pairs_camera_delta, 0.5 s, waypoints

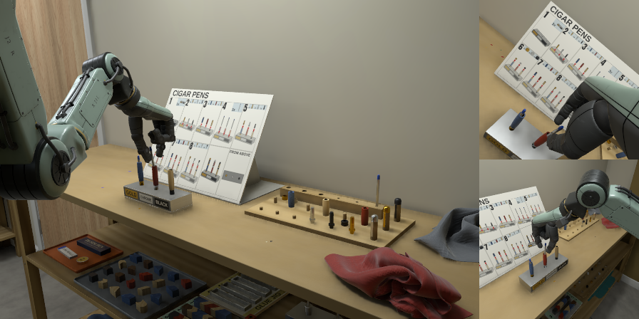R -221 -17 1183, 8 94 32, 61 -30 73, 9, tips 19 36 149, 21 76 150, 8 52 88, -13 48 79. Camera 414, -4 -97 -26

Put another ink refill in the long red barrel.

position x=+0 y=-50 z=-16 rotation rx=-1.0 ry=+0.0 rz=+0.0 thumb thumb_x=+0 thumb_y=+0 thumb_z=+0 index index_x=+0 index_y=+0 index_z=+0 middle middle_x=-1 middle_y=+1 middle_z=+2 ring ring_x=+0 ring_y=+0 ring_z=+1
